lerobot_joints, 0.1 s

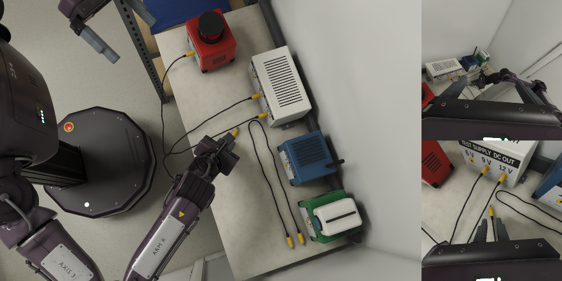R joints 69 65 -78 109 -48 -11 -94, 554 -190 57, 47 38 -80, 63 -78 0, 19. L joints 102 49 -46 130 -67 6 -26, 403 -9 458, 48 -77 -42, -67 -63 39, 110. Torso joints 677. Camera 456 -347 1082, 5 17 -98, 96 -28 0
{"right_j1.pos": 68.8, "right_j2.pos": 65.0, "right_j3.pos": -78.3, "right_j4.pos": 109.1, "right_j5.pos": -47.8, "right_j6.pos": -11.2, "right_j7.pos": -93.7, "right_grip.pos": 18, "left_j1.pos": 101.8, "left_j2.pos": 49.4, "left_j3.pos": -46.4, "left_j4.pos": 129.8, "left_j5.pos": -67.1, "left_j6.pos": 6.2, "left_j7.pos": -26.1, "left_grip.pos": 100, "t1.pos": 676.7}

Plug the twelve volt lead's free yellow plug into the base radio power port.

{"right_j1.pos": 68.4, "right_j2.pos": 64.5, "right_j3.pos": -78.5, "right_j4.pos": 108.2, "right_j5.pos": -47.2, "right_j6.pos": -10.7, "right_j7.pos": -94.9, "right_grip.pos": 18, "left_j1.pos": 101.8, "left_j2.pos": 49.3, "left_j3.pos": -46.4, "left_j4.pos": 129.7, "left_j5.pos": -67.1, "left_j6.pos": 6.2, "left_j7.pos": -26.2, "left_grip.pos": 100, "t1.pos": 676.6}
